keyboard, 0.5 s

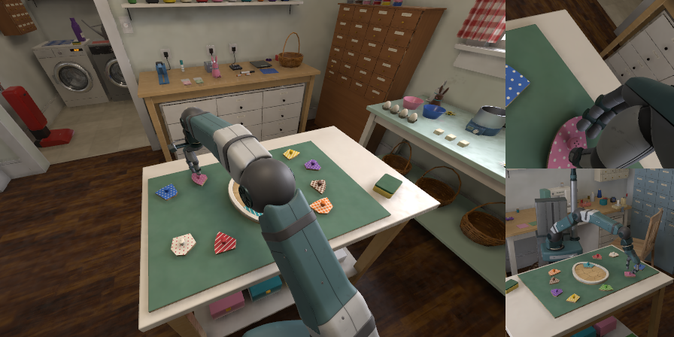R -215 518 585, 15 96 -23, -53 27 80, 21, tips 15 28 124, 24 63 125, 6 65 125. Base. Camera 574, 0 66 75, 100 0 0

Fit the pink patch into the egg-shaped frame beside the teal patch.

> f18 x14 thumb 0 2 0 index 0 -6 1 middle 0 -6 0
